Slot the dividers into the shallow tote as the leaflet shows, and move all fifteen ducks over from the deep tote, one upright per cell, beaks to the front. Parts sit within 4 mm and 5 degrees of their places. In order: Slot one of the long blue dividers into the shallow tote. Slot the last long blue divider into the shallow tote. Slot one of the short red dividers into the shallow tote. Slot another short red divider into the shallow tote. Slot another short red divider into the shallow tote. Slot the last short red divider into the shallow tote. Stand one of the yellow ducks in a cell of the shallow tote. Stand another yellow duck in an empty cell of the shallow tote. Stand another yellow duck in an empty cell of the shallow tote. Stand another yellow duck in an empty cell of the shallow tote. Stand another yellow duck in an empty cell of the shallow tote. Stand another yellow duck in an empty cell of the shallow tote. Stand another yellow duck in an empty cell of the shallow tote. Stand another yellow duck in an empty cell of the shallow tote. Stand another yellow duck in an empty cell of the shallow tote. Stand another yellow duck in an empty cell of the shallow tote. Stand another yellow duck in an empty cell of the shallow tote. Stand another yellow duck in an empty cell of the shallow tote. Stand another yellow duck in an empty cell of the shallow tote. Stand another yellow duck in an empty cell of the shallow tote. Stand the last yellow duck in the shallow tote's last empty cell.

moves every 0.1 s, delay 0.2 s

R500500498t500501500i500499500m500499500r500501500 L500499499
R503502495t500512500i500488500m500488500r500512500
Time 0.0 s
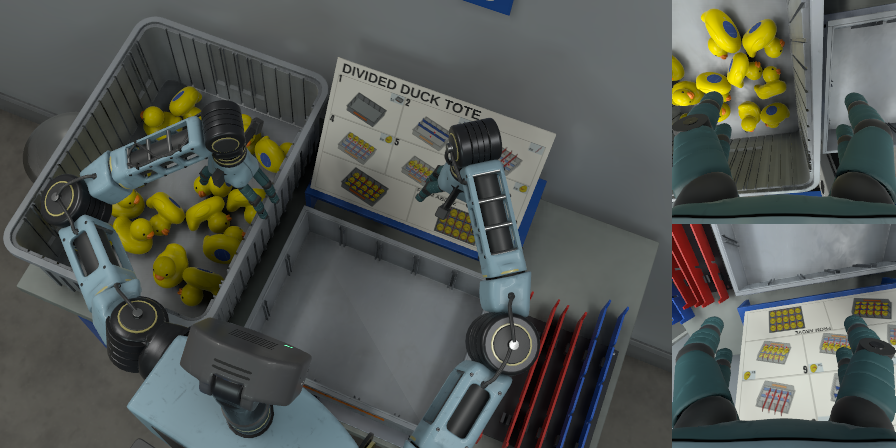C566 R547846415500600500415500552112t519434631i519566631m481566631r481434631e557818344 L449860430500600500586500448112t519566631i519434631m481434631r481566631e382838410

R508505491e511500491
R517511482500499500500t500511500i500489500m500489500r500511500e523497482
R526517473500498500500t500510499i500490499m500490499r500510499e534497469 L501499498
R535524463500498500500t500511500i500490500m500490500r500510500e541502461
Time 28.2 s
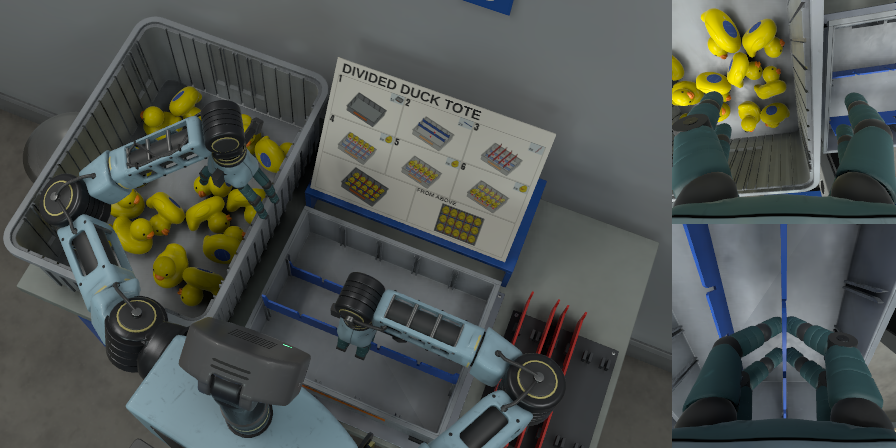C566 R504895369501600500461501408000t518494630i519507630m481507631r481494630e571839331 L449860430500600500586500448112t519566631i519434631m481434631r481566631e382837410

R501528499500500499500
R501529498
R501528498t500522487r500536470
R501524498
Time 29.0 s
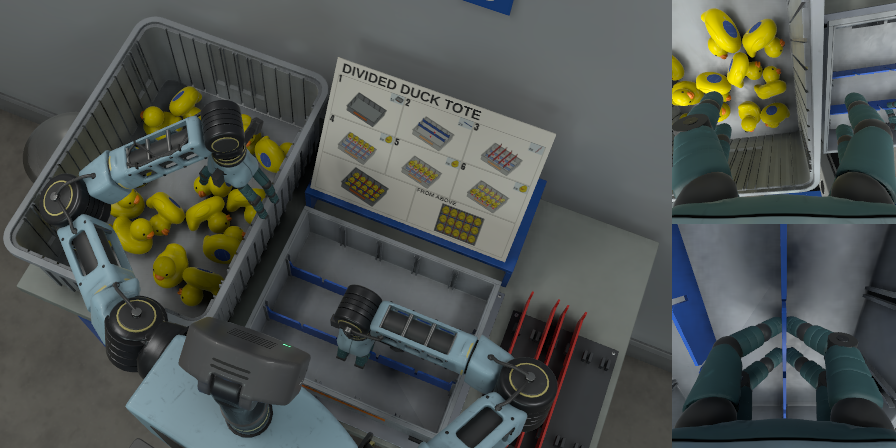C566 R504911370502600500461500408000t518494630i519507630m481507631r481494630e569847331 L449860430500600500586500448112t519566631i519434631m481434631r481566631e382837410

hold
hold
R501501499t500517491i500472481m500470480r500529480
R501501499t500506498i500489495m500489495r500511495
Rt500499500i500501500m500501500r500499500
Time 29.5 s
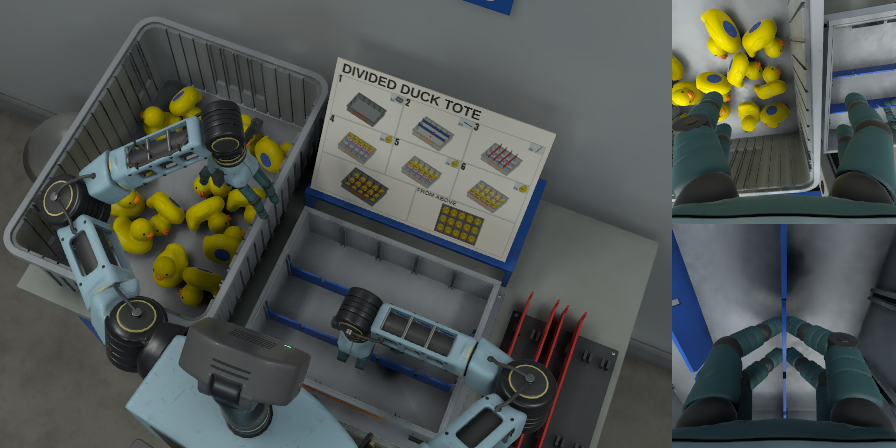C566 R505912369501600500461501408000t518493630i519508630m481507631r481493631e569847330 L449860430500600500586500448112t519566631i519434631m481434631r481566631e382837410

R501499499t500497500i500503500m500503500r500497500
R501493499t500496500i500504500m500505500r500496500
R501483499
R503467499501496500500t500498500i500502500
R509454500501491500500t500498500i500502500m500502500r500497500
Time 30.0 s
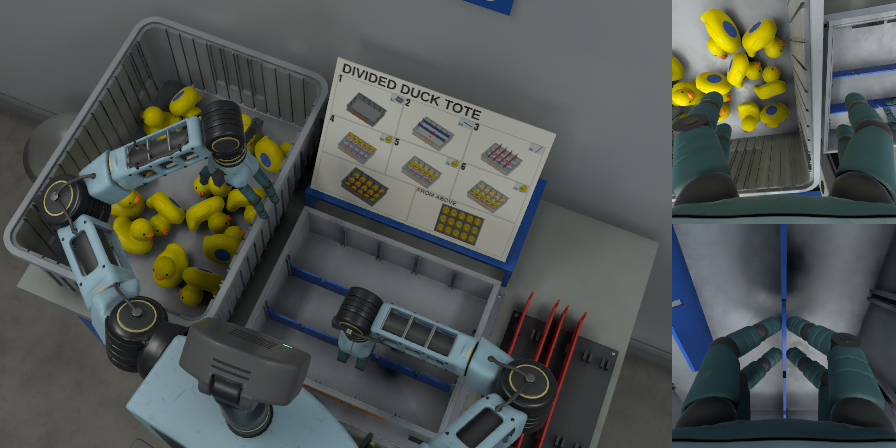C566 R505910370501600500461501408006t518489630i519511630m481512631r481489631e569846331 L449860430500600500586500448112t519566631i519434631m481434631r481566631e382837410

R522446503502481499500t500498500i500502500m500502500
R536444505503473498500
R548447507503467497500t500498501
R554451508503465496500
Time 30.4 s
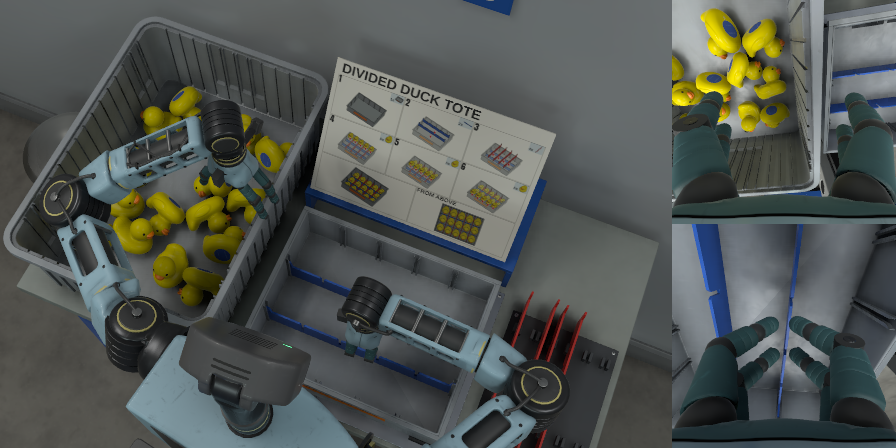C566 R511893370502600503479503402010t518487630i519513631m481514631r481487631e574837327 L449860430500600500586500448112t519566631i519434631m481434631r481566631e382837409

R561461509503464496500
R566472510503464495500i500501501
R571484511503464495500
R573493512503465494500
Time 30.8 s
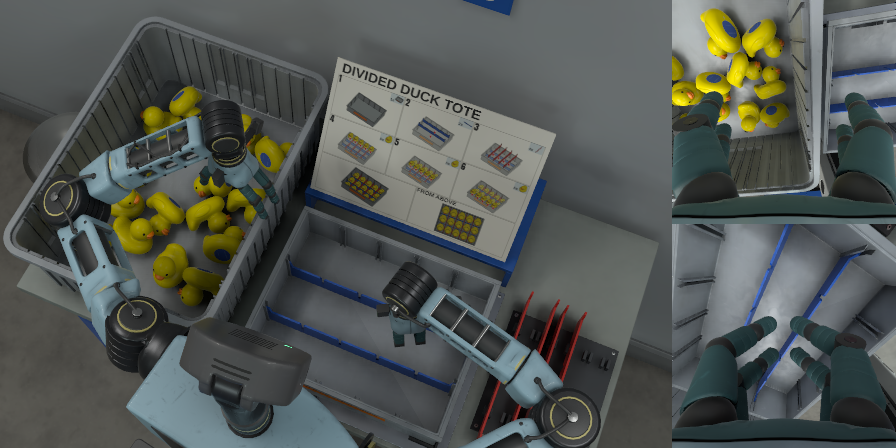C566 R531879373504600508521507403012t518486631i519514631m481514631r481487631e582830313 L449860430500600500586500448112t519566631i519434631m481434631r481566631e382837409

R573502512503465494500
R572510512503465493500
R569521511503465492500e505504475
R565531510503466492500
